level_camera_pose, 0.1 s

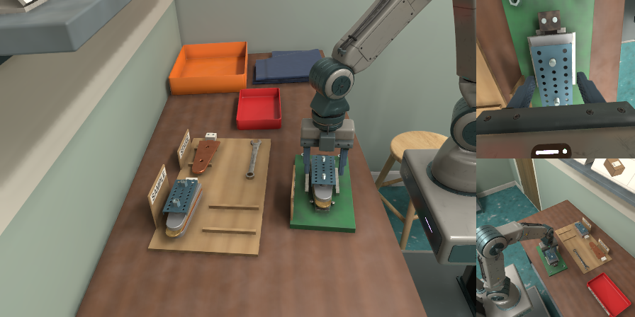R 162 548 719, -1 100 0, 99 1 -17, 67. Base. Camera 617, -4 58 82, 100 7 0
R540637430499600500599501483067 B500500500

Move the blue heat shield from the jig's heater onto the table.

R540637430499600500599501483047
